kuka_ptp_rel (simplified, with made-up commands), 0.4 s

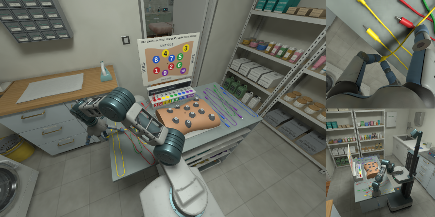R joints -6 -43 41 83 8 61 -138, 534 323 893, -1 -10 -99, -100 0 1, 6, tips 0 -13 157, 111 0 148, 0 12 157, -112 0 148. Torso joints 596. Base. Camera 15 133 1570, 65 -27 -71, -38 -93 0

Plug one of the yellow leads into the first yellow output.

PTP_REL {A1 0.02, A2 0.04, A3 0.88, A4 0.14, A5 -0.23, A6 -1.02, A7 0.21}
GRIP(0.0)
SET_thumb({thumb_x 0.0, thumb_y 1.3, thumb_z -0.9})
